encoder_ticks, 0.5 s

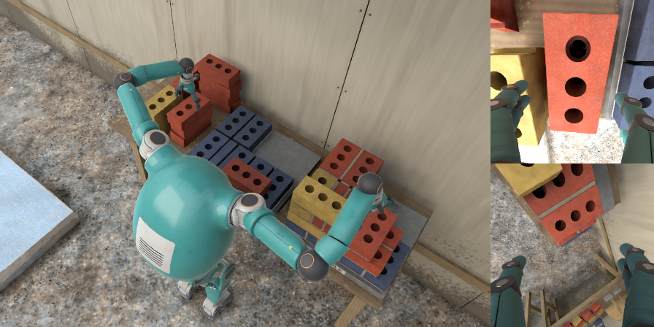R joints 101 134 -60 105 -79 97 -155, 308 -596 467, 26 -26 -93, 85 -39 35, 126, tips 0 -75 146, 12 74 147, -12 74 147. L joints 96 94 -82 95 -81 82 -70, 477 457 233, 0 6 -100, -5 -100 -6, 121, tips 0 69 145, 12 -69 147, -12 -69 147. Torso joints 438. Base. Camera -550 -620 1704, 49 34 -80, 61 -80 4
3199,3569,1362,3243,1154,3151,287,126,0,-75,146,12,74,147,-12,74,147,3138,3117,1115,3132,1122,2976,1246,121,0,69,145,12,-69,147,-12,-69,147,438,0,0,2048

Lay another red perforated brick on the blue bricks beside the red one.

3199,3569,1362,3243,1154,3151,287,126,0,-75,146,12,74,147,-12,74,147,3068,3090,1096,3129,1090,2888,1258,121,0,70,145,12,-69,147,-12,-68,147,438,0,0,2048
